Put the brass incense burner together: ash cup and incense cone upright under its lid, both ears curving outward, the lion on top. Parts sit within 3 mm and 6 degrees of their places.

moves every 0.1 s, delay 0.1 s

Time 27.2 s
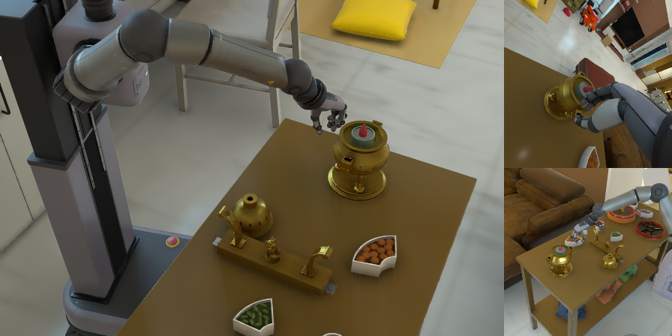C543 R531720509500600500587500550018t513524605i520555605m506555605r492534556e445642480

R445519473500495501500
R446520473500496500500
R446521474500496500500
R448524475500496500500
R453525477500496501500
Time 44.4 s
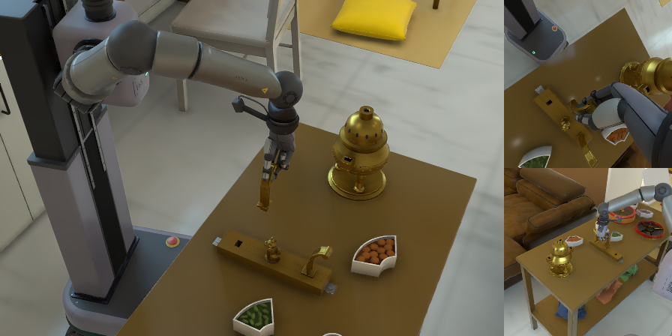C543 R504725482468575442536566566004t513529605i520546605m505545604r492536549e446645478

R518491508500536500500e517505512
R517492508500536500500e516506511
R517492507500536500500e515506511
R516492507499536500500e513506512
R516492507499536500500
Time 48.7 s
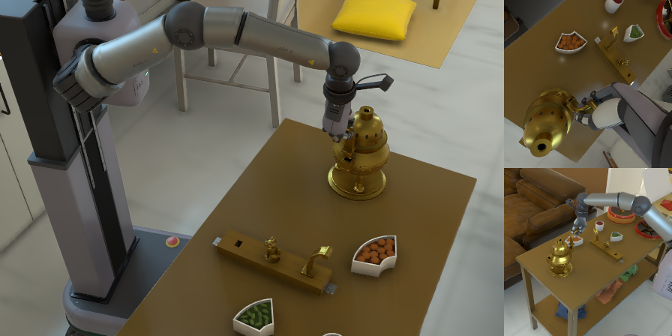C543 R546714505536574557460567438004t513529605i520546606m505545604r492536549e466652508

R499507499502498497500
R500507500501498498500
R499508500
R499505501
hold
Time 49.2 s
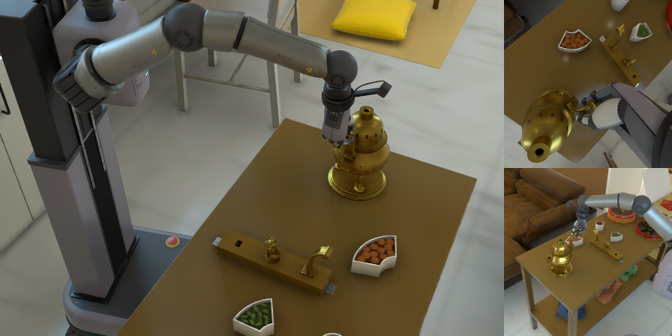C543 R547717505537572559464570438004t513528605i520546606m505544604r492536549e466652506

hold
R500501501
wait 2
R500503502t502510497i499497499m500496498
R501506503499500501500t503520492i498492496m499492495r500499501
R501509503t504530485i497487494m499487492
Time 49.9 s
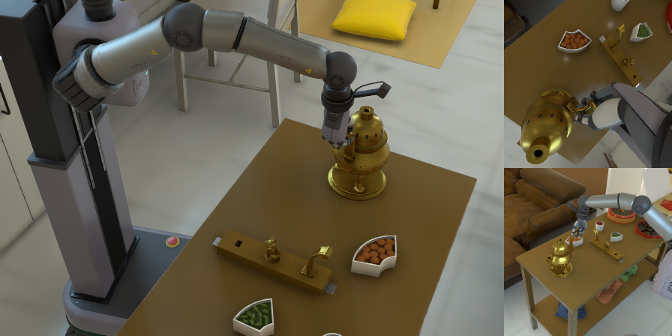C543 R547718505537572559464570438004t513528605i520545605m505544604r492536549e466652506

R501511503t504532483i497487494m499486492r500500499
R501512503t504533483
R501514503
R502515503r500501499
R502515503i495490495
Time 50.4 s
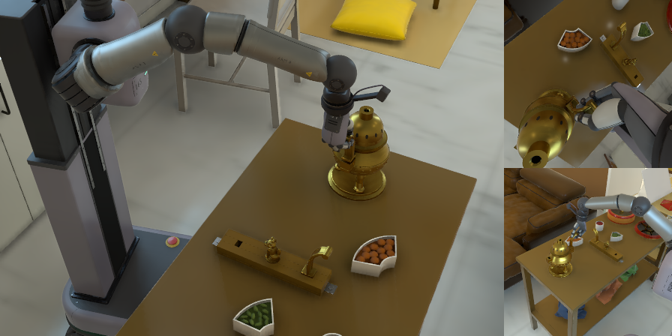C543 R547720505536572559463569437002t514528605i522542604m505543603r492535548e467654506

R502514503
R502516504
R502517504i495489494m499490494
hold
R502516505
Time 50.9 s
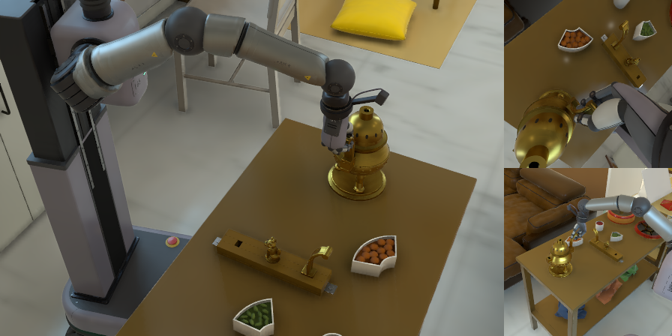C543 R547722504537572559464570438002t513525605i520540603m505540601r492536547e467654506

R502516505
R502514504
R501510504
R501507503
R501505503
hold
R500505503
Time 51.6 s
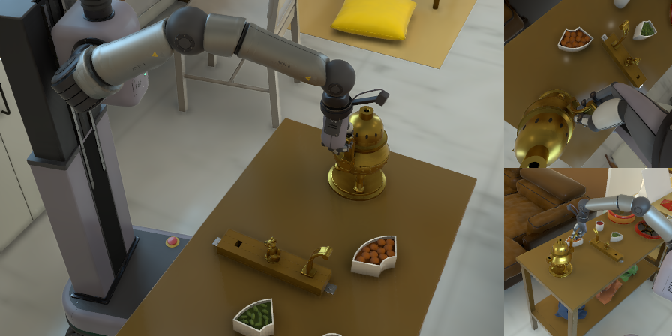C543 R547722504537572559464569438002t513525605i520540603m505541602r492536547e467654506

hold
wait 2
R500502502t501519494i498495498m500495498
R499499501500501500500t500499500i500499500m500499500
R499498501t500499500i500501500m500501500
Rt500498500i500502500m500503500
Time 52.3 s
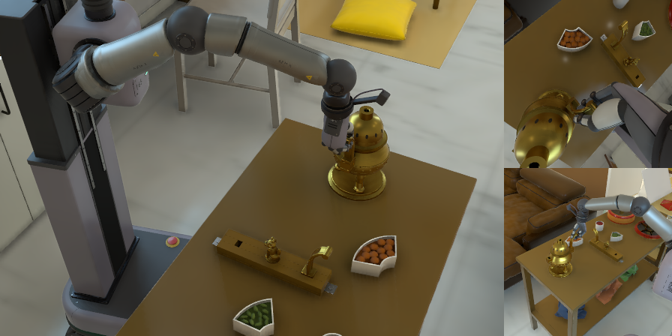C543 R547722504537572558463569438004t514524605i520541604m505541602r492536547e467654506

R499497501t500497499i501504500m500505500
R499496500t500494499i501511500m500510501r500499502
R497493497t500492499i501517501m500515502r500499504
R494488493t499496500m500514503r500499504
R490481487i499509501r500499505
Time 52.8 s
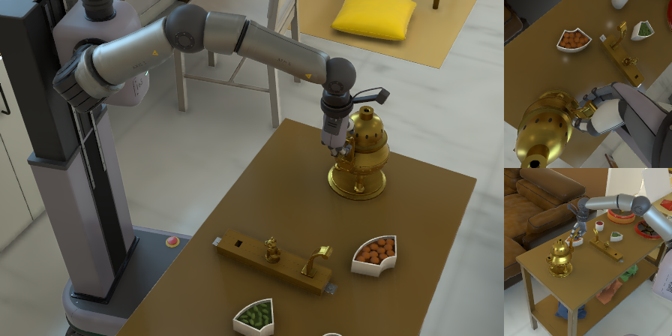C543 R546720504537572558463569438025t513517604i521555605m505554603r492535550e466653506

R487475483m500504501r500499504
R487468482t500501500i499502500m500502500r500499503
R489464485i500501500
R492466490m500501500
R494472494r500500501
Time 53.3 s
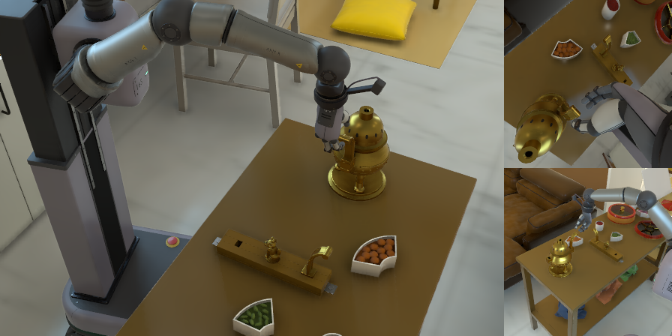C543 R541707496537572558463569438031t513517605i520561605m505561605r492534555e461646503

R497482498
hold
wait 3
R499499501
hold
B501500506
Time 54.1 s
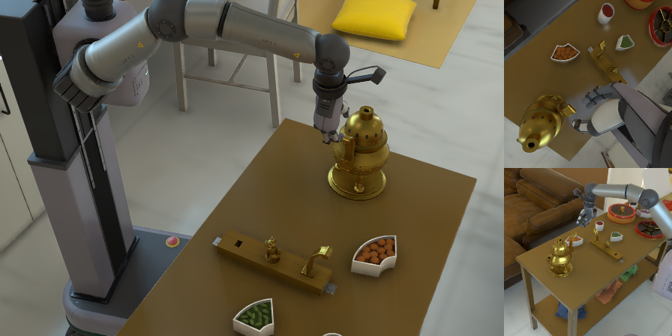C543 R541703495537572558463569438031t513517605i520561605m505561605r492534556e460644503

B502501517
B504502531
B505503543
B507503553
B508504562
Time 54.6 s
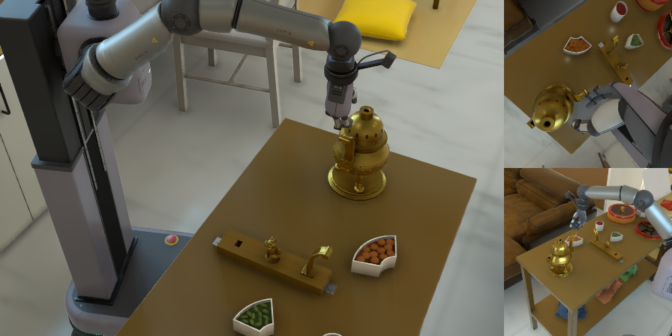C543 R548703510531572562469569435031t513517605i520561605m505561605r492534556e465644508

B509504570
B509505576
B510505579
B510505580
B510505579
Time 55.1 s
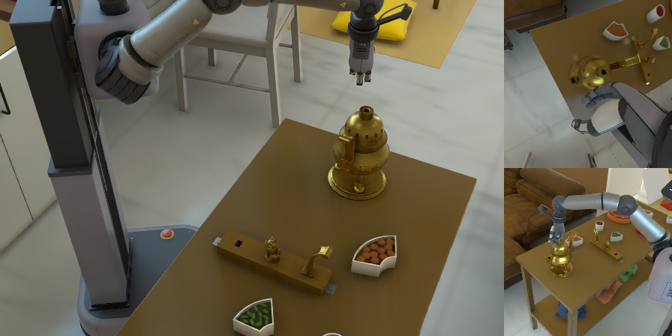C543 R561703557512572568489569428031t513517605i520561605m505561605r492534556e483644533

B510505576
B509505571
B508504564
B507504555
B506503545
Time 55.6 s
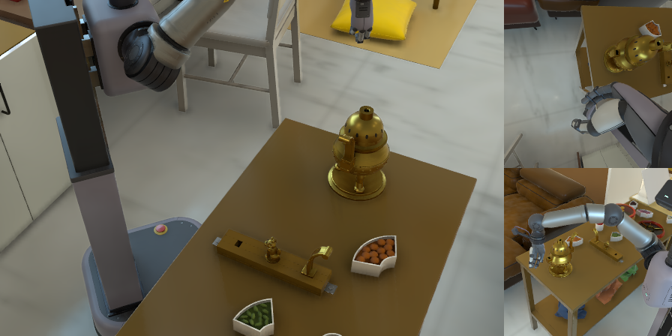C543 R561703599495572569507569428031t513517605i520561605m505561605r492534556e492644556

B504502533
B502501521
hold
hold
hold
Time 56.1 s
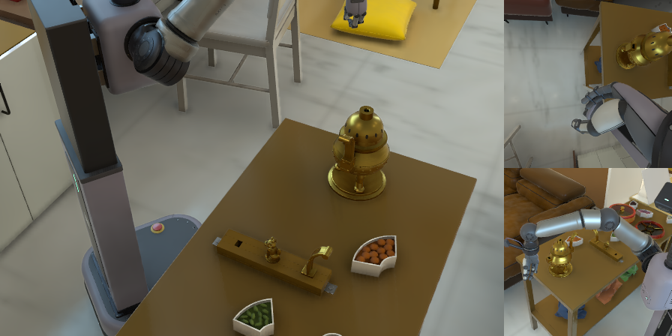C543 R559703610490572568512569429031t513517605i520561605m505561605r492534556e493644563

hold
hold
R499498500
R498492496
R497485489
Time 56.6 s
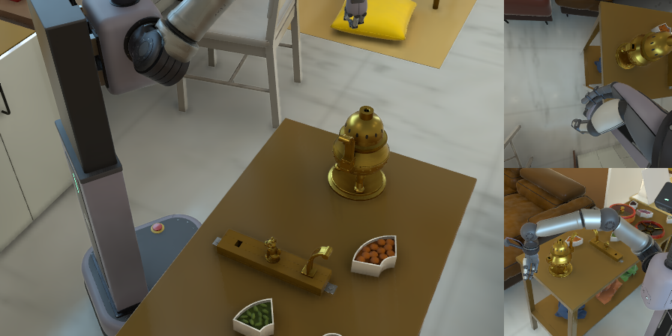C543 R559702609490572568512569429031t513517605i520561605m505561605r492534556e493644562

R495481474
R492482459
R490486444500498500500
R489491436500496500500
R489496433499493500500
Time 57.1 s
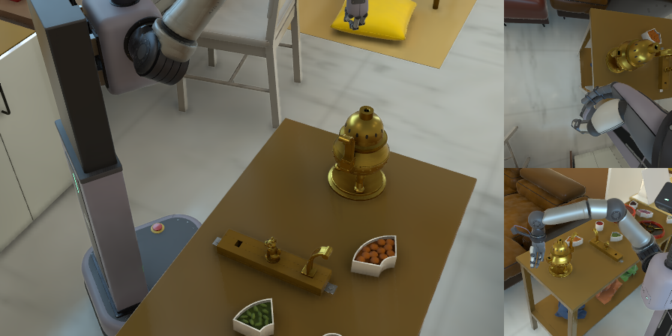C543 R557696594490572568513569429031t513517605i520561605m505561605r492534556e489637554

R489499432499491500500
R490500432499489500500
R490500432499488500500
R489500432499487500500
R489500433499486500500e492500456
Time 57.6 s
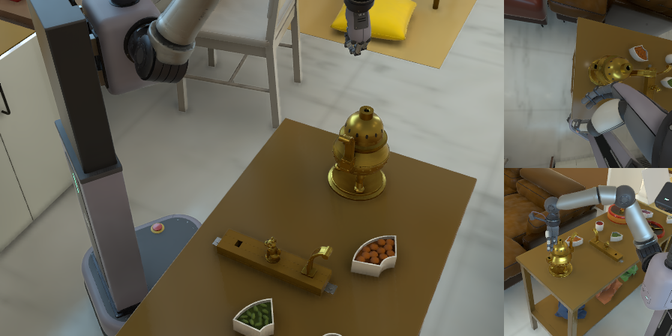C543 R553696564480573566523569431031t513517605i520561605m505561605r492534556e484631536

R489500433499486501500e492503456
R490500433499485500500
R490500433499485500500
R490500433499485500500
R490500433499485500500e495508475
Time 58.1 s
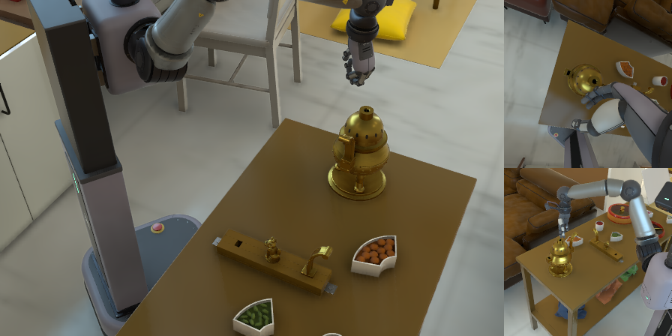C543 R549696535466573560538568438031t513517605i520561605m505561605r492534556e480632518

R490501433499485500500e498505486
R490501433499485500500e502504495
R490500434499485500500e506505497
R490500434499485500500e510508497
R490500433499485500500e513511495
